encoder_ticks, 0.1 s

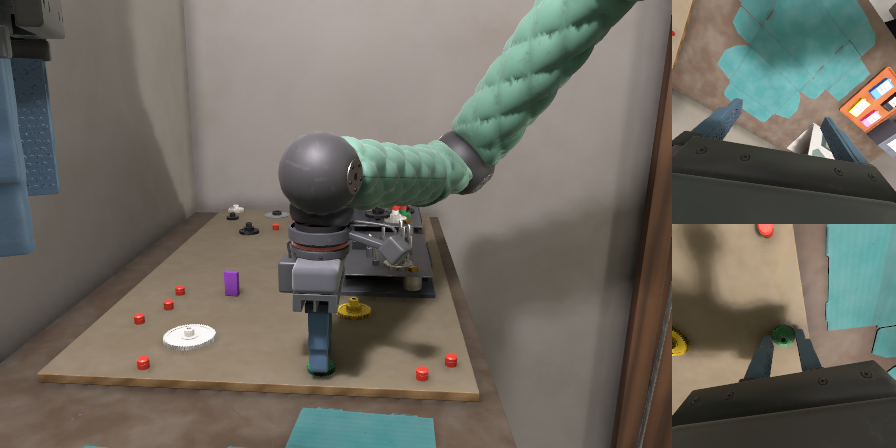R joints 1 44 -28 126 39 -100 68, 498 -286 833, 0 0 -100, 42 91 0, 32. L joints 79 28 -85 102 80 -92 74, 739 -13 1094, 0 0 -100, 0 100 0, 110. Torso joints 836. Base. Camera 693 297 1153, -33 -91 -26, -94 34 0
2063,2552,1734,3479,2493,913,2824,32,2946,2361,1085,3212,2960,999,2892,110,836,0,0,2048

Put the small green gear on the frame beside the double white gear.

2063,2552,1735,3479,2494,914,2824,0,2946,2361,1085,3212,2960,999,2892,110,836,0,0,2048
